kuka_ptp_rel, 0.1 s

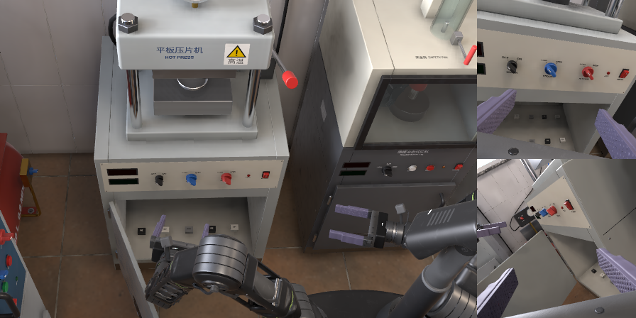R joints 27 45 1 133 85 62 13, 413 -27 644, 34 93 -15, 88 -37 -31, 110. L joints 100 7 28 138 81 60 18, 377 421 712, 89 -23 -38, -26 -97 -1, 110. Torso joints 312. Camera -437 462 2164, 58 -12 -81, -8 -99 8

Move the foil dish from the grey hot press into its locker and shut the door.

L: PTP_REL {A1 -1.72, A2 -2.44, A3 1.15, A4 -0.80, A5 1.63, A6 -0.28, A7 3.76}
